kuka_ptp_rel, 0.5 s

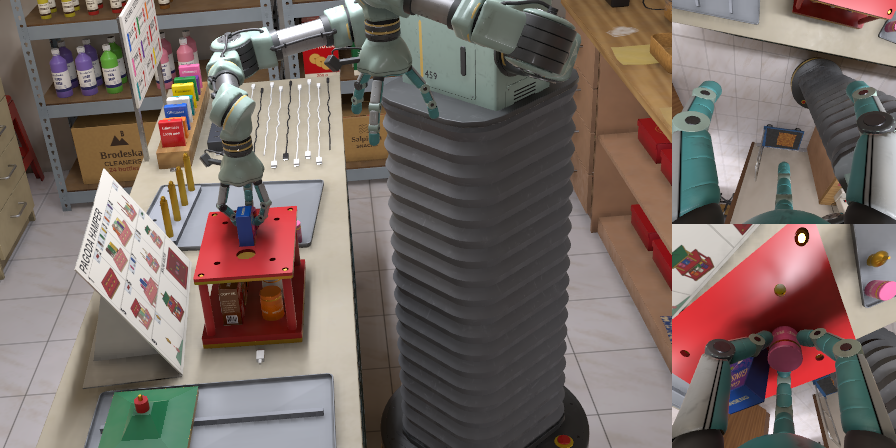R joints 82 34 -88 94 -131 106 38, 527 -173 188, 0 0 -100, -98 21 0, 32, tips 0 -23 147, 22 12 147, -20 12 147. L joints 116 37 -85 107 -111 130 -63, 424 164 464, 0 0 -100, 0 -100 0, 142, tips 0 82 147, 71 -41 147, -71 -41 147. Torso joints 503. Base. Camera 1465 1316 1124, -54 -69 -49, -76 65 -8

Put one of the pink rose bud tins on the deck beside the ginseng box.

R: PTP_REL {A1 1.49, A2 0.18, A3 0.12, A4 0.56, A5 0.66, A6 1.27, A7 -0.30}
R: GRIP(45.8)
R: SET_thumb({thumb_x 0.0, thumb_y -9.4, thumb_z 0.3})
R: SET_index({index_x 6.4, index_y 3.5, index_z 0.3})
R: SET_middle({middle_x -7.8, middle_y 4.2, middle_z 0.4})
L: PTP_REL {A1 0.01, A2 0.04, A3 0.04, A4 0.10, A5 0.02, A6 0.01, A7 0.06}
